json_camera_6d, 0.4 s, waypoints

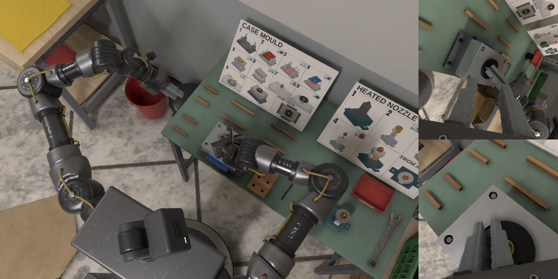R 48 -7 1309, -20 -31 93, 94 -32 10, 8. L -113 -156 1214, 70 43 58, 67 -9 -74, 28. Base. Camera 1347, -2 -37 -93
{"right": {"position": [0.048, -0.007, 1.309], "rotation": [-0.266, -0.894, -0.360, 0.943, -0.319, 0.096], "gripper": 0.008}, "left": {"position": [-0.113, -0.156, 1.214], "rotation": [0.262, -0.900, 0.348, 0.669, -0.091, -0.737], "gripper": 0.028}, "base": [0.000, 0.000, 0.000]}

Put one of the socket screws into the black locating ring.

{"right": {"position": [0.048, -0.006, 1.309], "rotation": [-0.266, -0.894, -0.361, 0.942, -0.320, 0.099], "gripper": 0.023}, "left": {"position": [-0.113, -0.156, 1.214], "rotation": [0.262, -0.900, 0.348, 0.669, -0.091, -0.737], "gripper": 0.028}, "base": [0.000, 0.000, 0.000]}
